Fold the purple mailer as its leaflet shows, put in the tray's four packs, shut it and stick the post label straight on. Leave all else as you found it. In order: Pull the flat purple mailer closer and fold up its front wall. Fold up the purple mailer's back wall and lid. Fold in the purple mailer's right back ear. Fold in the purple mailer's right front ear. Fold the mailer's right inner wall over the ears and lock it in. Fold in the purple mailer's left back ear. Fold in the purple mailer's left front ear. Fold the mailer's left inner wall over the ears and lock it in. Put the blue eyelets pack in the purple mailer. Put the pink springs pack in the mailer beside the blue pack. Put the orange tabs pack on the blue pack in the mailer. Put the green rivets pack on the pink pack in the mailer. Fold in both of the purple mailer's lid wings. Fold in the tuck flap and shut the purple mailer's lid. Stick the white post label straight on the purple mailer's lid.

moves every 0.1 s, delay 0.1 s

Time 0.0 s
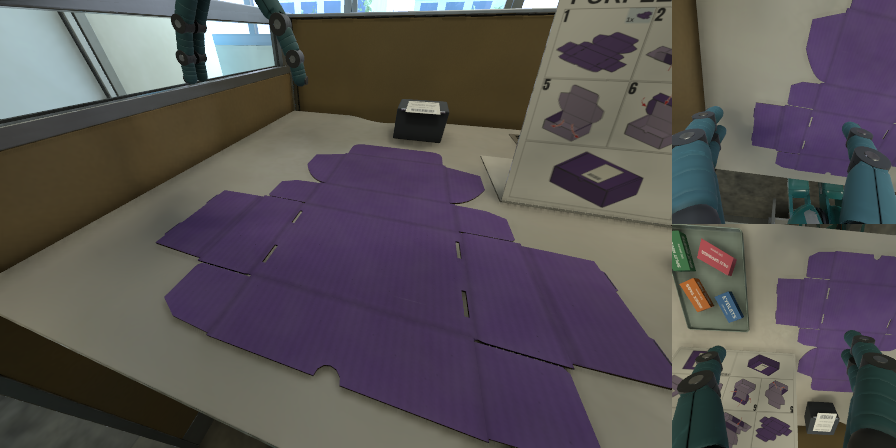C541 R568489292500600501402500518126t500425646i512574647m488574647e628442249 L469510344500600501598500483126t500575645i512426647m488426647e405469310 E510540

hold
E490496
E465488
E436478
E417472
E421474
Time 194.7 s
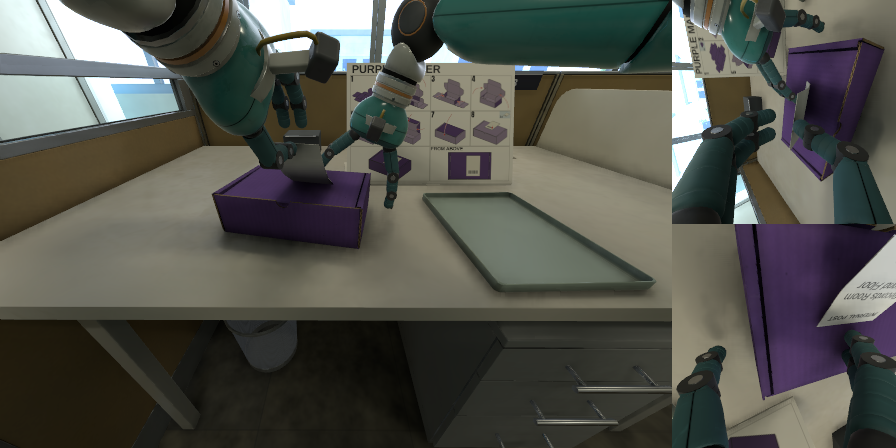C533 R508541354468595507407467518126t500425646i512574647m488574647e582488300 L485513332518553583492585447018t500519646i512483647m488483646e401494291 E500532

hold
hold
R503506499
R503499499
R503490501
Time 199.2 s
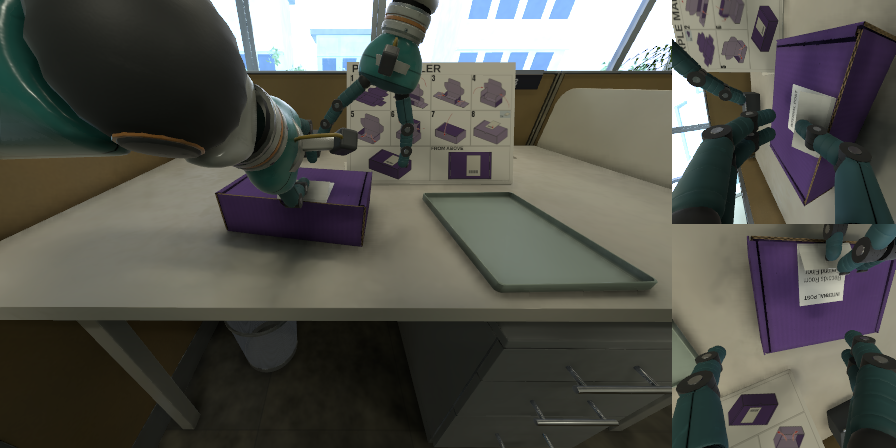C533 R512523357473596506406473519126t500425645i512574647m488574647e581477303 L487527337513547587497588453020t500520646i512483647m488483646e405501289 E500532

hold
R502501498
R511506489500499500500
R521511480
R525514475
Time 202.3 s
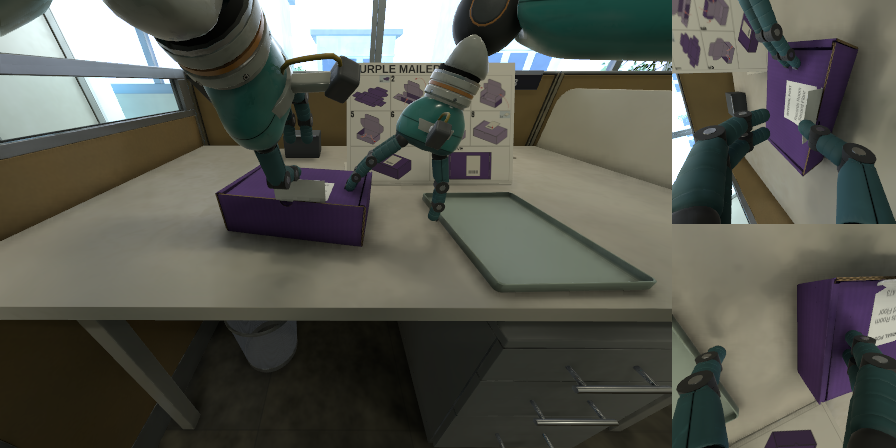C533 R524541342470595506406469518126t500425645i512574646m488575646e600488292 L486519328511565575492576436031t500525646i512476647m488477646e406494293 E500532

L499507495484500503500
Rm500493503 L500512502484500502500
Ri500494502 L501516508487500502500
Rm500492503 L501518511490500501500
Rm500492502 L501517510
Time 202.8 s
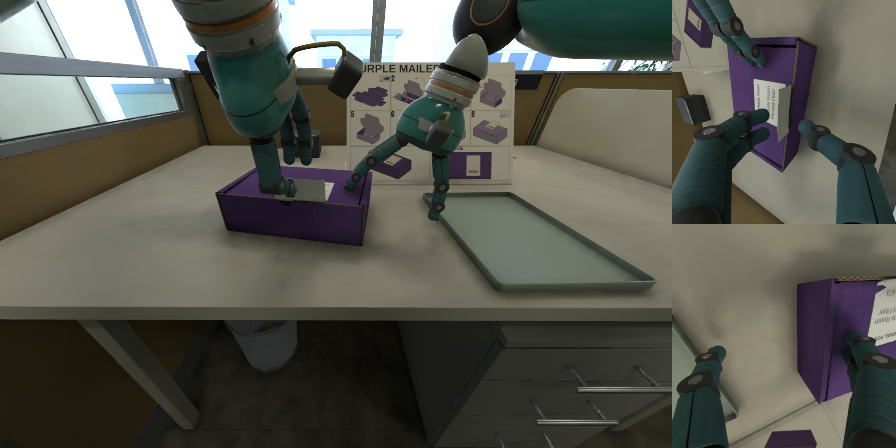C533 R524541342470595507406469518126t500425646i512574647m488575647e600488292 L486524326507584554488554417032t500525646i512476647m488476646e409494295 E500532

L501513508
L501507505
L500502502500500500500
hold
Rm500493503 L500500501
Ri500495502 Lt500496500i500505500m500504500
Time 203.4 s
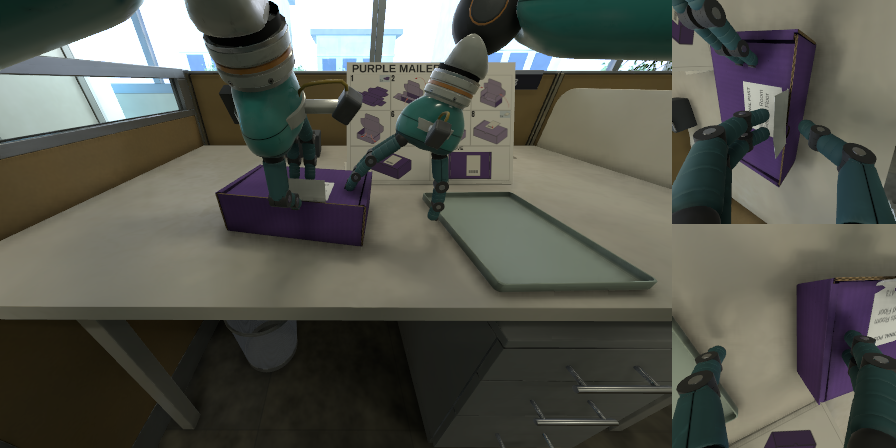C533 R524541342470595506406469518126t500425646i512574647m488574646e600488292 L486530329507587549488550414032t500525646i512476647m488476646e409496294 E500532

Lt500495500
Lt500495500i500505500m500504500
Lt500495500i500505500m500505500
Ri500495502 Lt500495500i500505500
Lt500495500i500505500m500504500
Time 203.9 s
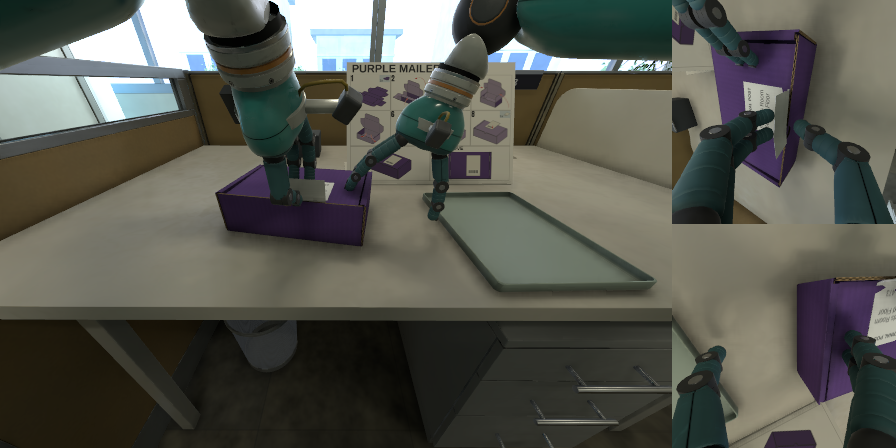C533 R524541342470595506406469518126t500425646i512574647m488574646e600488292 L486530329507587550488550414020t500519645i512482647m488482646e409496294 E500532

Lt500495500i500506500m500505500
Lt500495500i500506500
Lt500495500i500506500m500505500
Rm500492503 Lt500495500i500506500m500505500
Lt500495500i500506500m500505500
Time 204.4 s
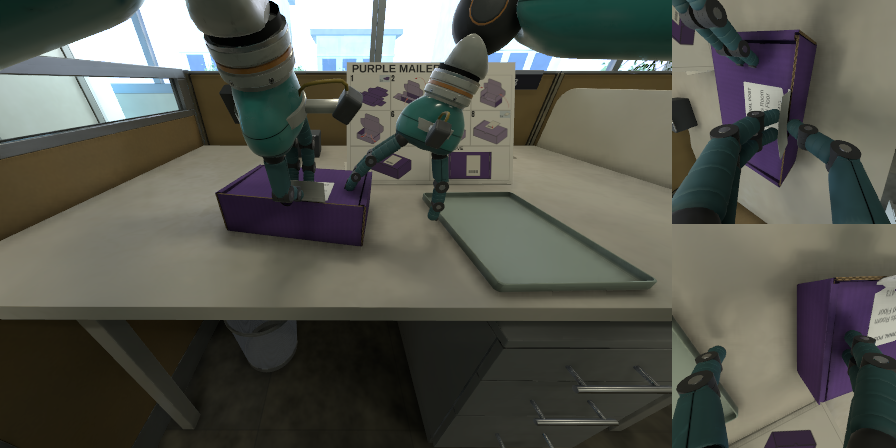C533 R524541342470595506406469518126t500425646i512574647m488574646e600488292 L486530329507587550488550414005t500511646i512490647m488488646e409496294 E500532

Lt500495500i500505500m500505500
Lt500496500m500505500
Lt500499500m500502500
Lt500491495i500509496m500506497
Rm500492504 Lt500482489i500516491m500513493
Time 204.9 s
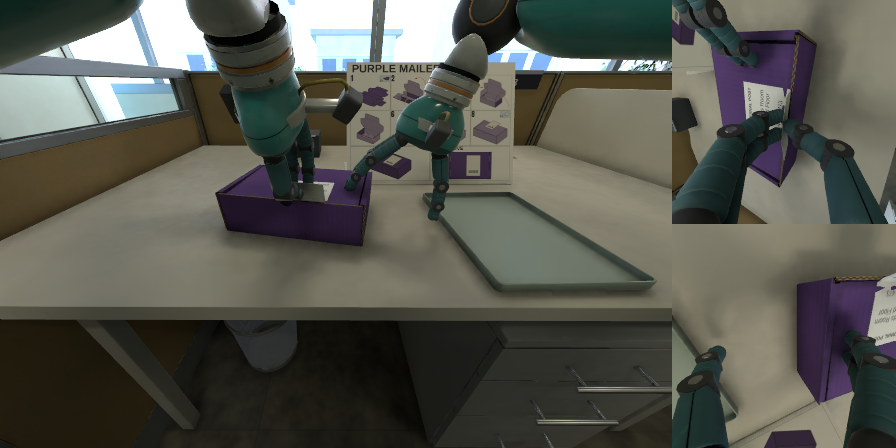C533 R524541342470595506406469518126t500425646i512574647m488574646e600488292 L486530329507587550488550414000t500508646i512493648m488492647e409496294 E500532

Lt500475484i500521488m500518490
Lt500477486i500520489m500517491
Ri500496502
Rm500492503
hold
Rm500492502
hold
Ri500496501m500492502
hold
L500499500
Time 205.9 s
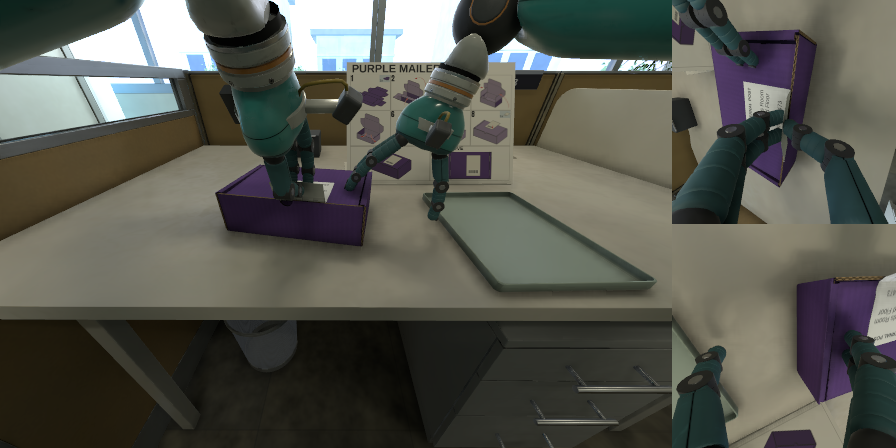C533 R524541342470595507407469518126t500425646i512574647m488574646e600488292 L486530329507587550488550414000t500506645i512495647m488494646e409496294 E500532

L500497501
L500495501
L500494502
L500494502e500493503
L500495502
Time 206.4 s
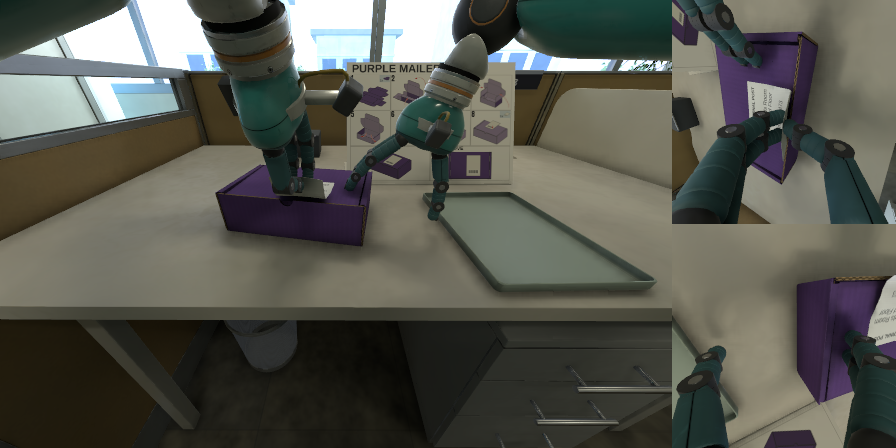C533 R524541342470595506406469518126t500425646i512574646m488574646e600488292 L486528329507587550488550414000t500506645i512495647m488494646e410495295 E500532

L500497502
hold
hold
Rm500492504
L500500501
L501495504
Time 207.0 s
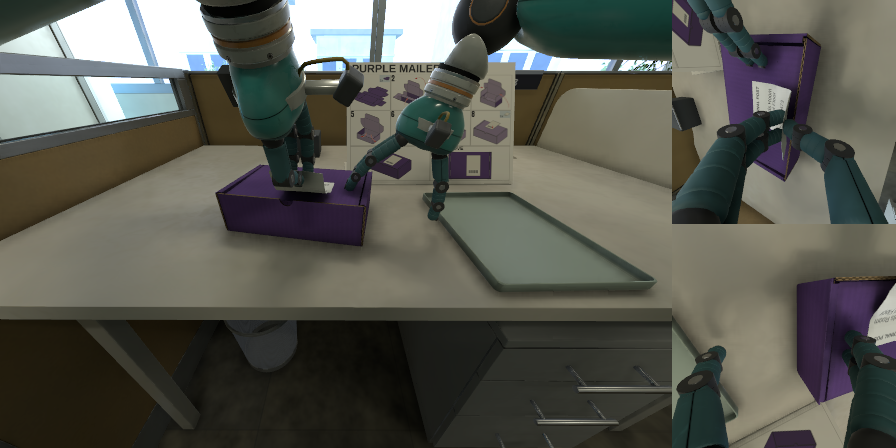C533 R524541342470595506406469518126t500425646i512574646m488574646e600488292 L486526330507587550488550414000t500506645i512495647m488494646e410493295 E500532

Rm500491503 L501490507
L501488508
L502488509
L502487509
L502486507
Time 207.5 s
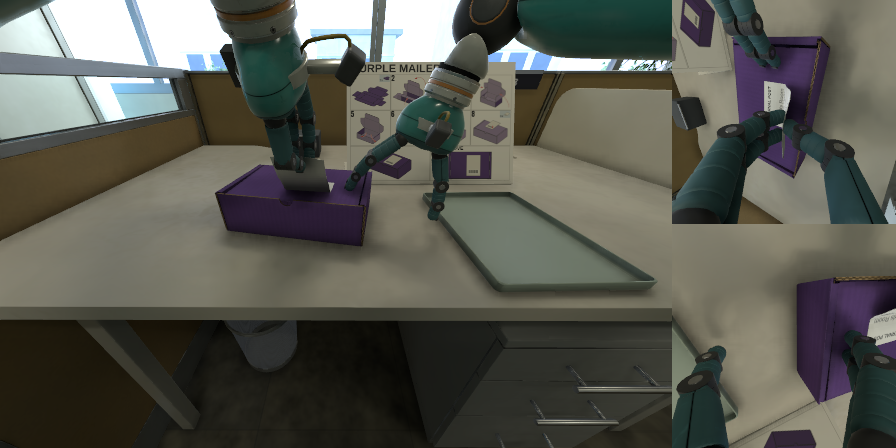C533 R524541342470595506406469518126t500425646i512574646m488574647e600488292 L487522333507587549488550414000t500506645i512495647m488494646e411490297 E500532

Ri500496502 L501493505
L500498502
hold
hold
Rm500491503 L501492506500501500500
